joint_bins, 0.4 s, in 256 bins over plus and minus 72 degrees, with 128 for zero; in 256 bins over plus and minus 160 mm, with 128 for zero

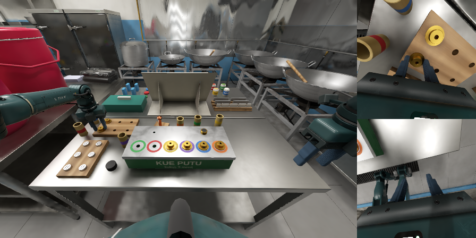R joints 109 86 -86 131 -74 106 -133, 296 -341 195, -1 0 -100, 0 -100 0, 50. L joints 95 43 -115 49 -73 76 -156, 584 426 39, 0 0 -100, 34 -94 0, 36. Torso joints 307. Base. Head 1 38. Camera 116 1 468, 79 1 -62, 1 -100 0

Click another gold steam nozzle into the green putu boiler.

128 128 128 128 128 128 128 116 128 128 128 128 128 128 128 1 128 128 128 128 128 128
